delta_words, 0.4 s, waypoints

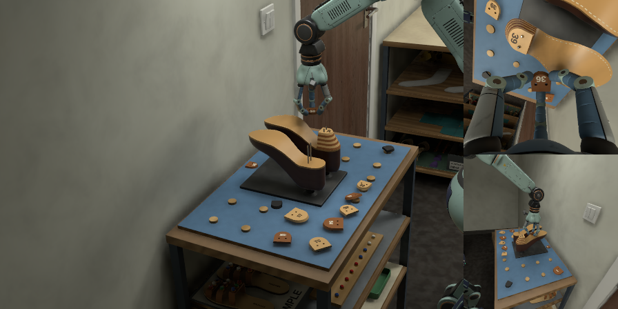R 188 782 1739, 1 100 -1, -82 2 57, 30, tips 0 -23 146, 20 12 146, -20 12 146. Base. Camera 1001, -3 47 88, 100 7 0

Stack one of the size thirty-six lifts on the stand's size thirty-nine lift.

R right 23 near 46 tipnear 1 ccw 39 close 14t500508497i488493495m511494495 B500500501
